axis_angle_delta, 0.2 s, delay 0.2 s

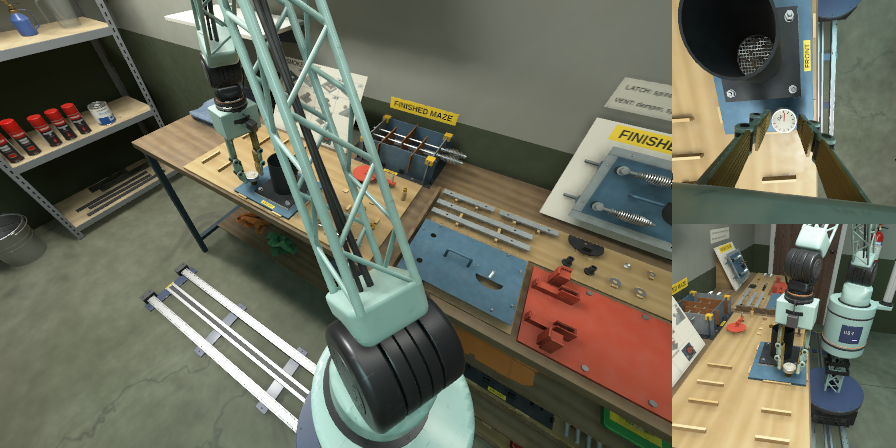R 713 -349 70, 0 0 -100, 21 98 0, 54. Base. Camera 24 144 678, 37 -56 -74, -83 -55 0

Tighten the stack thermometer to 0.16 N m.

position: 0.0 0.0 0.0; rotation: 0.00 0.00 1.00 11.0; gripper: 6.3
base: 0.0 0.0 0.0
